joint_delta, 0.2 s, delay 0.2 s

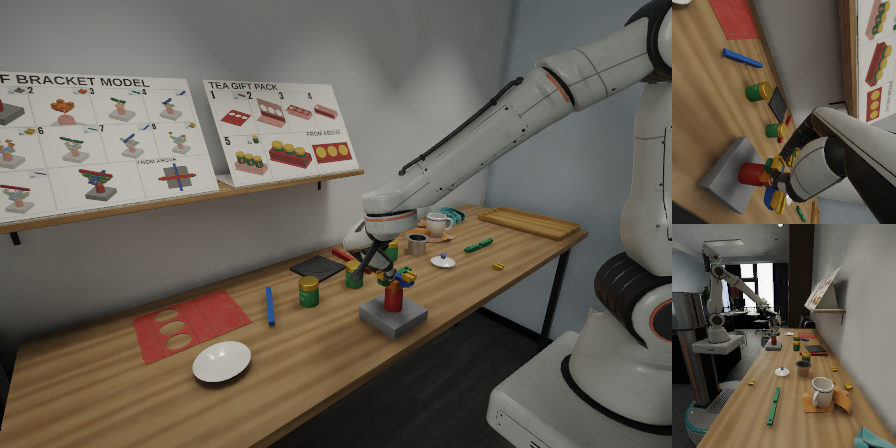R joints -42 4 127 -83 65 50, 504 146 157, 7 -59 -80, 100 9 2, 10, tips 21 43 176, 22 86 178, 9 64 89, -15 61 79, -31 59 72. Torso joints 478. Base. Camera -29 634 536, 78 -52 -34, -56 -83 -1

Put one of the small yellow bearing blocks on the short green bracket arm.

R499500499500501499505t500497500i500503500m500499500r500500500l501500500 B500500500
